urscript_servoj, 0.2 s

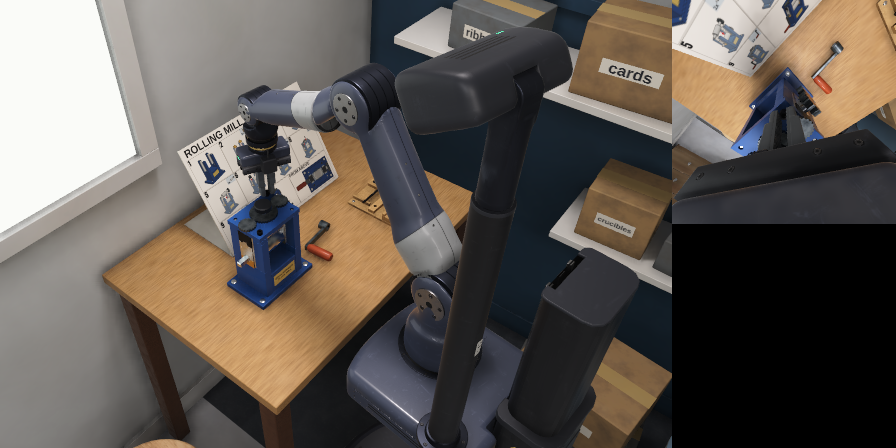R joints 2 42 69 0 68 -160, 583 -16 231, 0 0 -100, -37 -93 0, 11. Torso joints 540. Base. Camera -315 681 1171, 51 -52 -68, -72 -69 0
servoj([0.0325, 0.7337, 1.2129, 0.0019, 1.1953, -2.8010])
rq_move(231)
set_torso([0.540])
set_base([0.000, 0.000, 0.0000])

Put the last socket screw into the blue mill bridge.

servoj([0.0320, 0.7363, 1.2128, 0.0017, 1.1928, -2.3309])
rq_move(254)
